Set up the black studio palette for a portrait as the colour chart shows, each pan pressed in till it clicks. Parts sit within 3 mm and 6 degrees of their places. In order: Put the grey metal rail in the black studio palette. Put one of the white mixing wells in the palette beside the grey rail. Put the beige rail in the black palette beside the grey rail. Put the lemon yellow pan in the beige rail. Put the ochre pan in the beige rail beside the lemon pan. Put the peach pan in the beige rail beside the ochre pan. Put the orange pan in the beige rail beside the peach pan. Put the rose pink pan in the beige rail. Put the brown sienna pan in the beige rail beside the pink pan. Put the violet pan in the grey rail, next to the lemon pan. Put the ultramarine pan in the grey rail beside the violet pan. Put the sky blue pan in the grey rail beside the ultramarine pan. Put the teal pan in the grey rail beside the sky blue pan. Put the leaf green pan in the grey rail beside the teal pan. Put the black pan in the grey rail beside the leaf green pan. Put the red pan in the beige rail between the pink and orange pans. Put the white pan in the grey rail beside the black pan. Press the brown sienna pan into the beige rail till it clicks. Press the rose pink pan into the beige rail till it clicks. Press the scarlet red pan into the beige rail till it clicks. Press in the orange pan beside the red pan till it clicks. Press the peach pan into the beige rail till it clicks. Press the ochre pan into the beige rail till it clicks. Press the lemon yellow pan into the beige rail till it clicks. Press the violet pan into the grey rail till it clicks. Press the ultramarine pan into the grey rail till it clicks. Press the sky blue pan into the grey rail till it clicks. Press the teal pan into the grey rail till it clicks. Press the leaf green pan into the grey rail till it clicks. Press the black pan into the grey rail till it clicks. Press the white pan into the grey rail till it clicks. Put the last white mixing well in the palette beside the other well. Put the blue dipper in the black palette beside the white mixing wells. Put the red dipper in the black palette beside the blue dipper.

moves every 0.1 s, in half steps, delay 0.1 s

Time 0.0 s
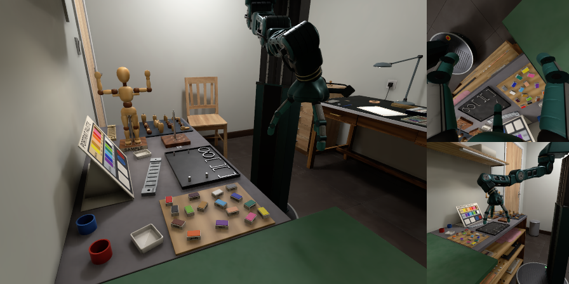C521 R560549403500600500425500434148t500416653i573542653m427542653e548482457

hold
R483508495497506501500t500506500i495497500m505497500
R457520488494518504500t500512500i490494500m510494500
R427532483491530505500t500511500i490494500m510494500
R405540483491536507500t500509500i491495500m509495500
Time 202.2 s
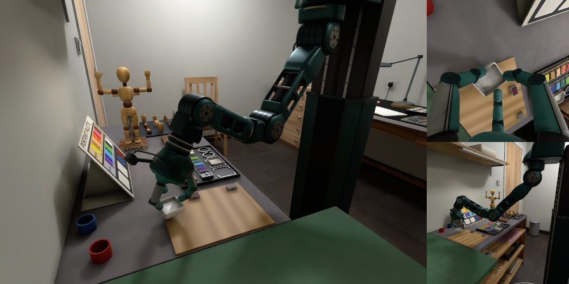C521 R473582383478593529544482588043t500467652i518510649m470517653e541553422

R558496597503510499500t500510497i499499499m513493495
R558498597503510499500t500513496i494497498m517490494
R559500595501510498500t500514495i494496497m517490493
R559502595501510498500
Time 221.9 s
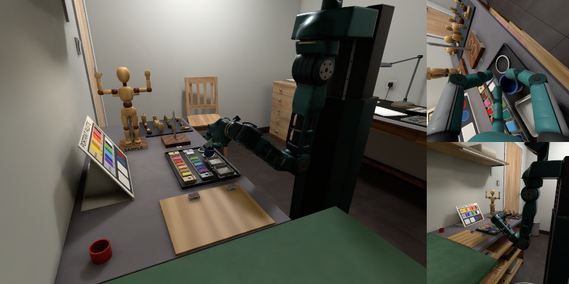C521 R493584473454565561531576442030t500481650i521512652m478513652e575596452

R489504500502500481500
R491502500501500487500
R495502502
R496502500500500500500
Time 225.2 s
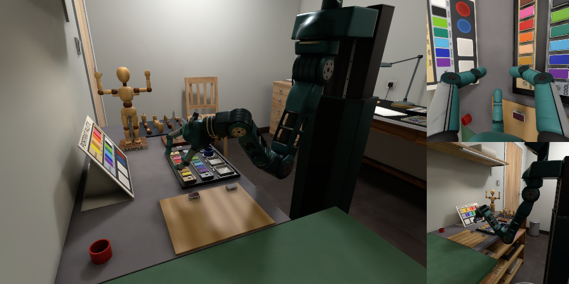C521 R467577416440579513577562485050t500467652i529517652m471517652e554588434

R453502397498466495500
R453502397498468495500
R455504398498470495500
R455504398498470495500
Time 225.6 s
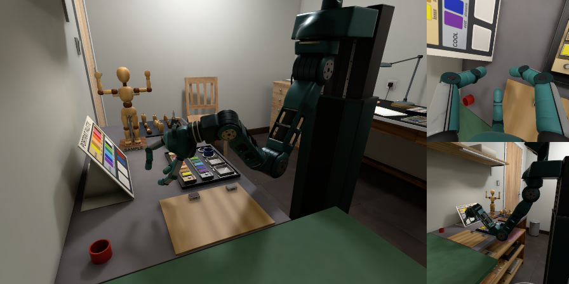C521 R457578394442581499581558502050t500467652i529517652m471517652e546582427

R453504397500472496500
R453502397500472496500
R454504395500474496500
R454504395500474496500
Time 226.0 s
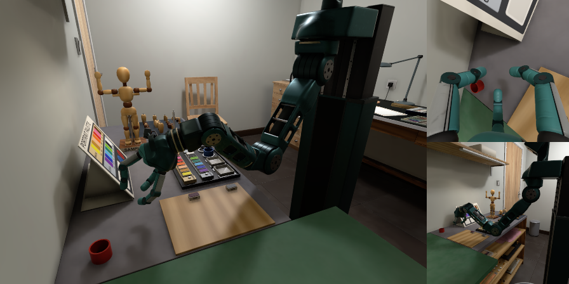C521 R448578373446583489581555519050t500467652i529517652m471517652e537573419

R453504397500476496500
R455504402499480497500
R459504410501484498500
R469504430500488500500
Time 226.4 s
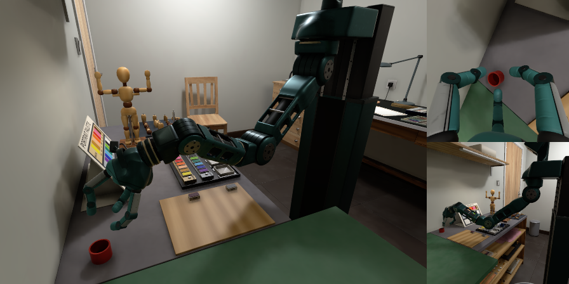C521 R440579354450585482580553529050t500467652i529517652m471517652e531563412

R478502451498492499500
R489502476
R495498491499498502500
hold
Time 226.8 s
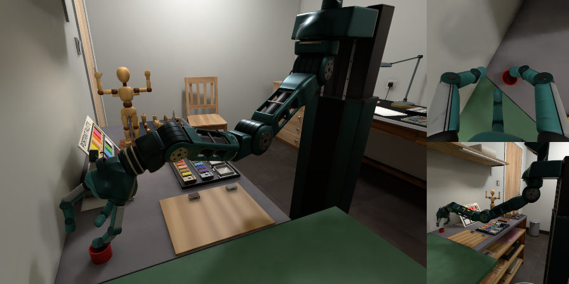C521 R436580345452585480578552533050t500467652i529517652m471517652e526552406

hold
hold
R498518499
R496534498
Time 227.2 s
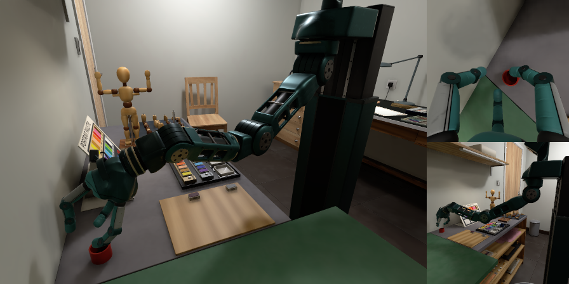C521 R436581345451585480578553534050t500467652i529517652m471517652e527553406

R496538498
R498526499t500503500i498499500m501499500
R500518500t500508500i493496500m506496500
R502514501t500512500i490494500m509495500
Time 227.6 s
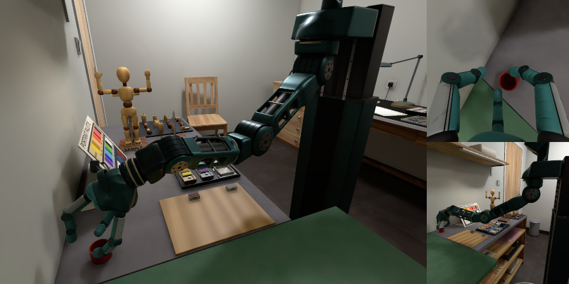C521 R436586345451585480578553534048t500469652i528516652m471516652e527553406

Rt500505500i491495500m509495500
Rt500505500i499499500m501500500
Rt500502499i495497498m504498498
Rt500506497i489494495m510494495
Rt500510495i484491492m516491493
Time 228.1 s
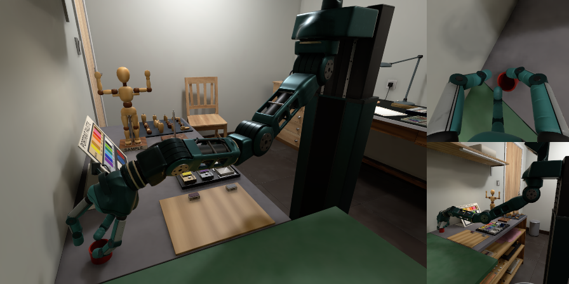C521 R436587345451585480578553533034t500479652i523513653m476514653e527554406

Ri483490491m517490492
hold
hold
hold
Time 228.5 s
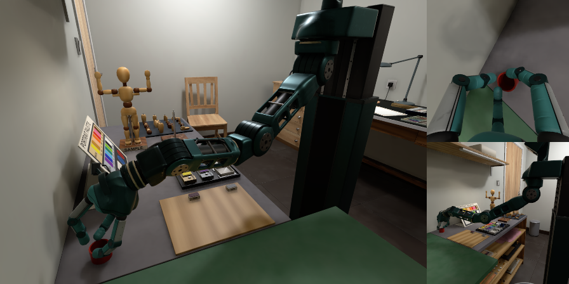C521 R436587345451585480578553533028t500488647i523513653m476514652e527554406

hold
R500484500500502500500
R500464504500504500500
R505450518500512500500
R514454537500520500500
R525458563500528500500
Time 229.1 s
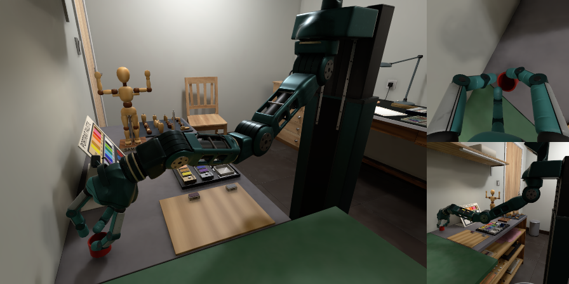C521 R437581348450585483580553529028t500488647i523513653m476514653e528555406

R530462585500534500500
R535470600500536500500
R537476606501534498500
R536480607501532498500
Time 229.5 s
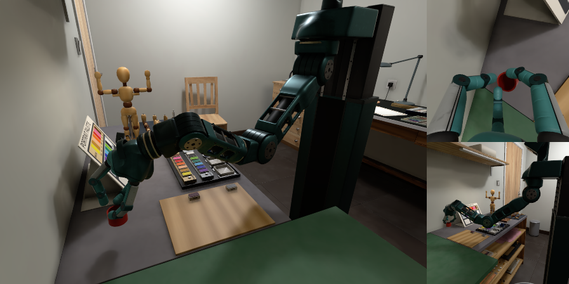C521 R443574365447585493584553510028t500488647i523513653m476514653e533564411

R536484607503532499500
R536488607502532501500
R536490607502532501500
R538492608503532499500
